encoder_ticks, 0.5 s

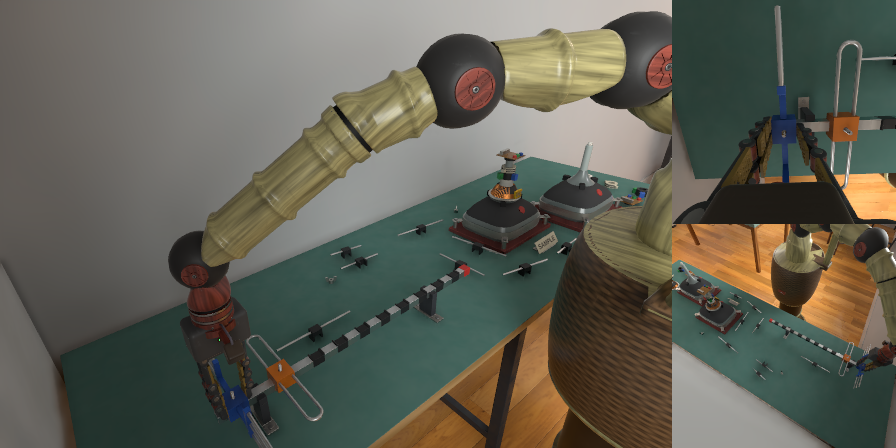R joints -63 62 20 45 0 53 60, 385 708 858, 0 0 -100, 7 -100 0, 37. Torso joints 324. Base. Camera -126 794 1432, 75 -47 -47, -55 -83 -5
1326,2749,2273,2560,2046,2649,2728,37,324,0,0,2048

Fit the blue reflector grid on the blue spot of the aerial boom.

1327,2749,2273,2560,2048,2650,2727,54,324,0,0,2048
